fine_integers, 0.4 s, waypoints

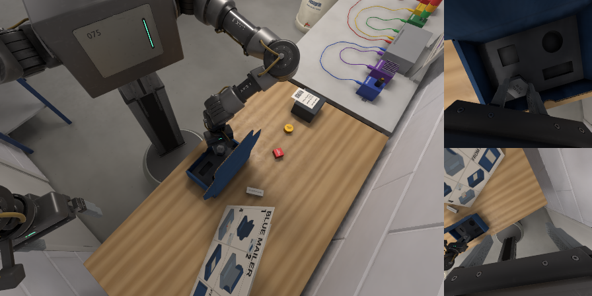R 558 -299 445, 0 0 -100, 0 -100 0, 110. L 411 156 63, 17 -3 -99, -19 -98 0, 35. Base. Camera 776 -47 927, -38 22 -90, 53 85 -2
55787,-29885,44464,31406,7,-16,11000,41113,15634,6296,30997,-3046,2656,3539,0,0,0

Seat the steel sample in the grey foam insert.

55743,-29999,44449,31415,13,-4,11000,41056,15628,5994,31009,-3046,2655,2400,2,0,-3
